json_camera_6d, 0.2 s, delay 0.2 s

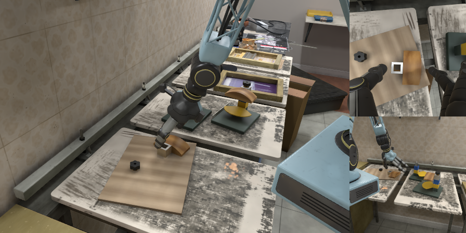R -13 55 957, -35 66 67, 54 -44 72, 106, tips 0 -65 176, 30 125 157, 0 64 178, -30 125 157. Camera 600, 4 -87 -49
{"arm": {"position": [-0.013, 0.055, 0.957], "rotation": [-0.764, -0.611, 0.207, 0.544, -0.438, 0.716], "gripper": 0.106, "thumb": [0.000, -0.065, 0.176], "index": [0.030, 0.125, 0.157], "middle": [0.000, 0.064, 0.178], "ring": [-0.030, 0.125, 0.157]}}

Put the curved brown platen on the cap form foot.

{"arm": {"position": [-0.016, 0.084, 0.973], "rotation": [-0.769, -0.608, 0.200, 0.536, -0.442, 0.719], "gripper": 0.101, "thumb": [0.000, -0.063, 0.176], "index": [0.030, 0.124, 0.158], "middle": [0.000, 0.060, 0.178], "ring": [-0.030, 0.124, 0.158]}}
